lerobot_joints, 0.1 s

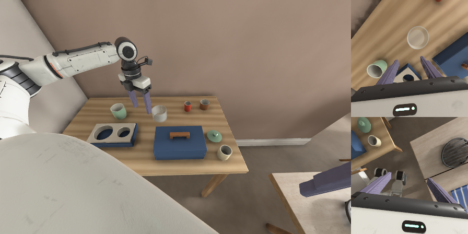R joints 111 60 -87 127 -68 100 -110, 330 -229 217, 0 0 -100, 0 -100 0, 128. L joints 84 75 -80 105 90 -95 30, 419 404 111, 0 0 -100, 0 -100 0, 77. Torso joints 266. Base. Head 31 46. Camera 138 42 496, 59 36 -73, 52 -85 0
{"right_j1.pos": 111.2, "right_j2.pos": 59.8, "right_j3.pos": -86.7, "right_j4.pos": 127.2, "right_j5.pos": -68.2, "right_j6.pos": 100.3, "right_j7.pos": -110.3, "right_grip.pos": 100, "left_j1.pos": 84.3, "left_j2.pos": 75.1, "left_j3.pos": -79.9, "left_j4.pos": 104.9, "left_j5.pos": 89.9, "left_j6.pos": -94.7, "left_j7.pos": 29.6, "left_grip.pos": 60, "t1.pos": 266.4, "forward.pos": 0.0, "left.pos": 0.0, "turn_left.pos": 0.0, "pan.pos": 31.5, "tilt.pos": 46.5}

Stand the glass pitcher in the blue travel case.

{"right_j1.pos": 111.1, "right_j2.pos": 59.8, "right_j3.pos": -86.7, "right_j4.pos": 127.2, "right_j5.pos": -68.2, "right_j6.pos": 100.3, "right_j7.pos": -110.3, "right_grip.pos": 100, "left_j1.pos": 83.7, "left_j2.pos": 68.2, "left_j3.pos": -79.9, "left_j4.pos": 99.4, "left_j5.pos": 88.4, "left_j6.pos": -94.4, "left_j7.pos": 30.8, "left_grip.pos": 82, "t1.pos": 266.4, "forward.pos": 0.0, "left.pos": -0.1, "turn_left.pos": 0.0, "pan.pos": 31.4, "tilt.pos": 46.5}
